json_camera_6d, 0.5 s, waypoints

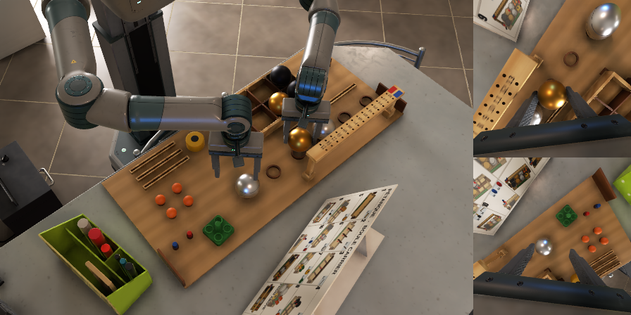R 0 42 1278, 1 53 85, -100 -7 5, 90. L 189 -54 1440, 0 53 85, -100 -7 4, 72. Base. Camera 2181, 0 -53 -85
{"right": {"position": [0.000, 0.042, 1.278], "rotation": [-0.082, 0.845, -0.529, -0.997, -0.065, 0.050], "gripper": 0.090}, "left": {"position": [0.189, -0.054, 1.440], "rotation": [-0.084, 0.848, -0.524, -0.996, -0.071, 0.045], "gripper": 0.072}, "base": [0.000, 0.000, 0.000]}

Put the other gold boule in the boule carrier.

{"right": {"position": [0.000, 0.041, 1.277], "rotation": [-0.082, 0.845, -0.528, -0.997, -0.066, 0.050], "gripper": 0.090}, "left": {"position": [0.148, -0.163, 1.436], "rotation": [-0.084, 0.848, -0.523, -0.996, -0.071, 0.044], "gripper": 0.062}, "base": [0.000, 0.000, 0.000]}
